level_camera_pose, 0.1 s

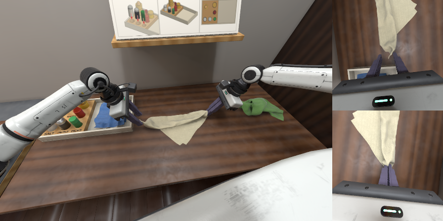R 216 474 401, -36 93 9, -12 -14 98, 2. L -126 445 341, 31 94 17, 17 12 -98, 42. Base. Head -19 49. Camera 1302, 0 75 66, 100 0 0
R554619350464593509488486598002 L468611335531594517517512402042 B500500500 E500500

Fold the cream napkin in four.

R554619350464593509488486598000 L471607333528595515521509403042 E501500
